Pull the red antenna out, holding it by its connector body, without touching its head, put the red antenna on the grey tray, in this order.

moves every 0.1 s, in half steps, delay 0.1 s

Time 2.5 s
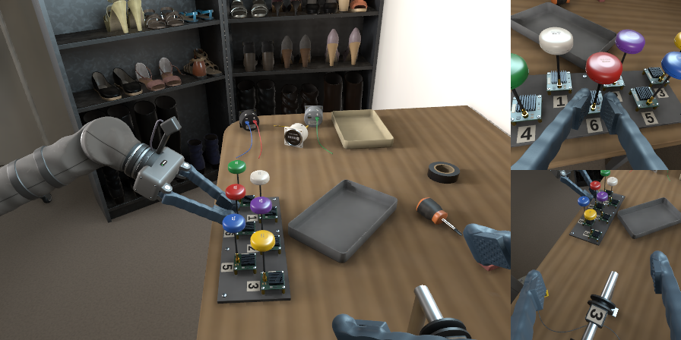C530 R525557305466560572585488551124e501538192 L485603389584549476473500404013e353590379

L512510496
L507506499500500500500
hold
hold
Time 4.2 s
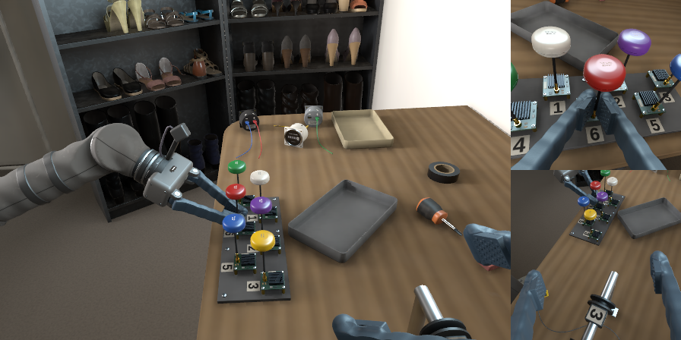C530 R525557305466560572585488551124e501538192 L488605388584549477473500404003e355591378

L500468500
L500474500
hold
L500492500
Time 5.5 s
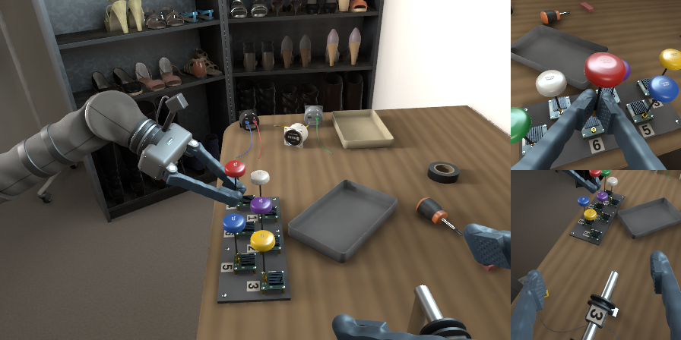C530 R525557305466560572585488551124e501538192 L488591388581552474462513408003e358587391

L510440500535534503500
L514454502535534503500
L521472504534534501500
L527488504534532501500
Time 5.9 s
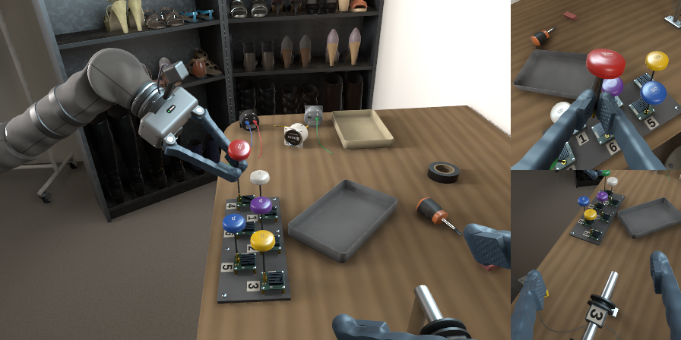C530 R525557305466560572585488551124e501538192 L489580388575560470444531423003e365577407

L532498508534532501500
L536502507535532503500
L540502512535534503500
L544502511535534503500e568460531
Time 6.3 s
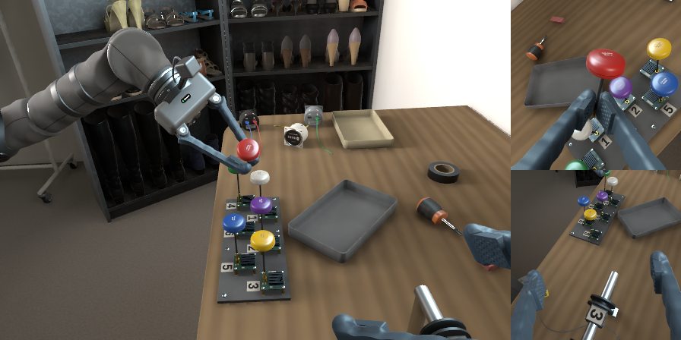C530 R525557305466560572585488551124e501538192 L494579389568567469431544443003e374569417

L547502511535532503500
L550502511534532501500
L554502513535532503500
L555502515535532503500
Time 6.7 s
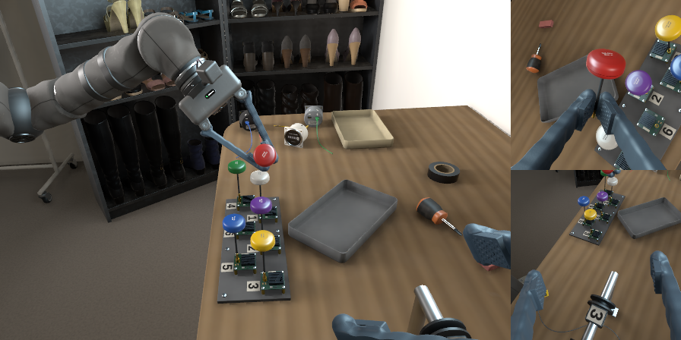C530 R525557305466560572585488551124e501538192 L502579391561574471421553469003e386562422

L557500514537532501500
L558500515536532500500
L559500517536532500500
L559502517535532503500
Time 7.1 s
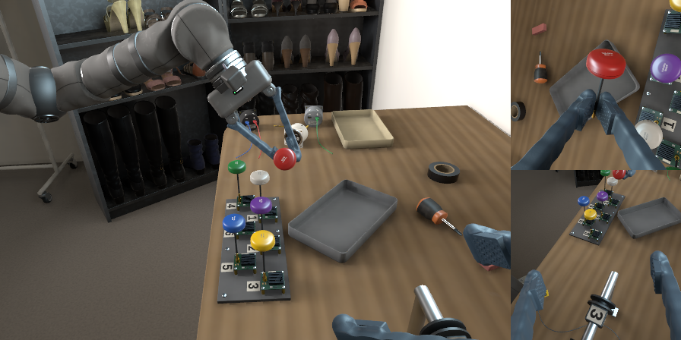C530 R525557305466560572585488551124e501538192 L512579393555580476417556497003e399554424

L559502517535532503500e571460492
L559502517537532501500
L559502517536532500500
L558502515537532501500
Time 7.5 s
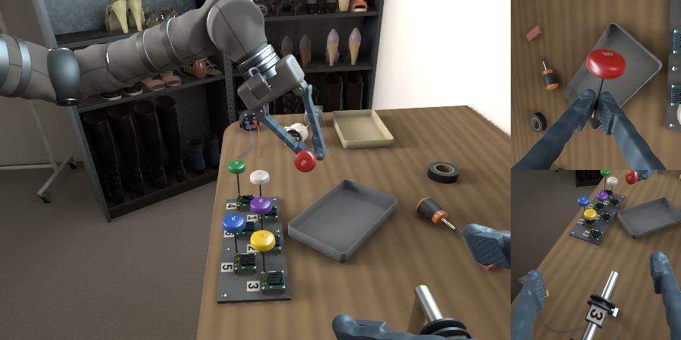C530 R525557305466560572585488551124e501538192 L521580396550585482418553521003e411546423

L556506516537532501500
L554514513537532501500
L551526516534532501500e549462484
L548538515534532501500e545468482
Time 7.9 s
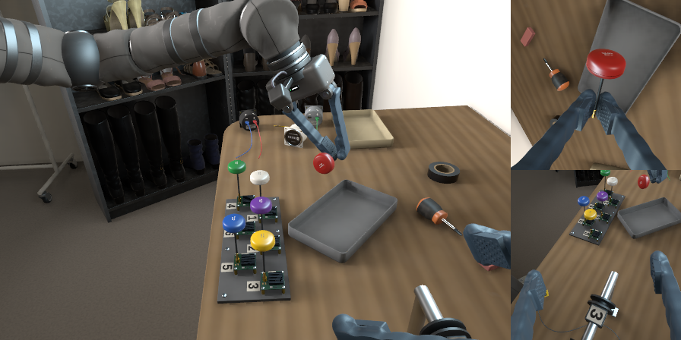C530 R525557305466560572585488551124e501538192 L533581399547588493426543551003e422539421

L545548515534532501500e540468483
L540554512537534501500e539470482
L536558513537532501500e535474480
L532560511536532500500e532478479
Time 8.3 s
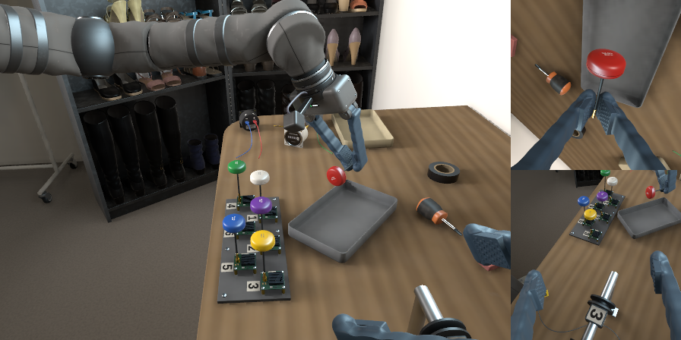C530 R525557305466560572585488551124e501538192 L541589401545589502437530572003e430533417

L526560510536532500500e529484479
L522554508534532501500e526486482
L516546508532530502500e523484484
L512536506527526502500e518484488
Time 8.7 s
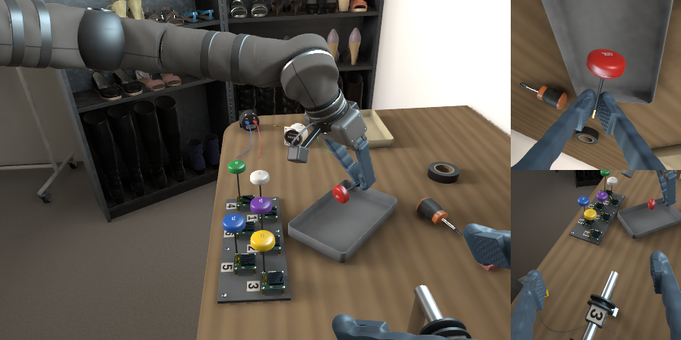C530 R525557305466560572585488551124e501538192 L546599403546588513453512588003e435530413

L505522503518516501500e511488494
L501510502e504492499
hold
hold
